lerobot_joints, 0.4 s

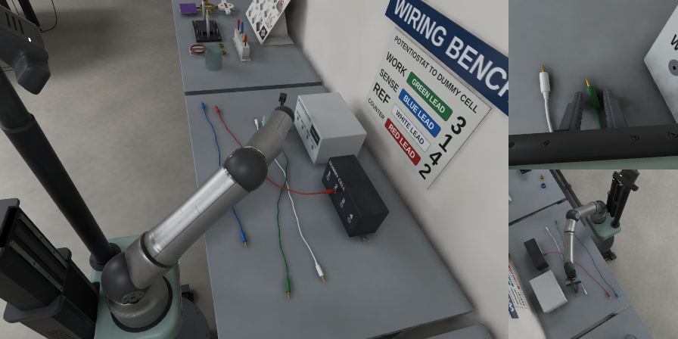R joints -13 50 45 76 -13 29 -32, 554 534 17, 15 65 -74, 97 -22 -1, 27. Torso joints 365. Base. Camera 222 -343 796, 19 64 -74, 97 -22 7
{"j1.pos": -13.2, "j2.pos": 50.3, "j3.pos": 45.1, "j4.pos": 75.9, "j5.pos": -13.2, "j6.pos": 29.3, "j7.pos": -32.0, "grip.pos": 25, "t1.pos": 364.9, "forward.pos": 0.0, "left.pos": 0.0, "turn_left.pos": 0.0}

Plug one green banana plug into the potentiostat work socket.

{"j1.pos": -13.1, "j2.pos": 50.2, "j3.pos": 45.2, "j4.pos": 76.4, "j5.pos": -13.2, "j6.pos": 28.6, "j7.pos": -32.2, "grip.pos": 5, "t1.pos": 364.9, "forward.pos": 0.0, "left.pos": -0.2, "turn_left.pos": 0.0}
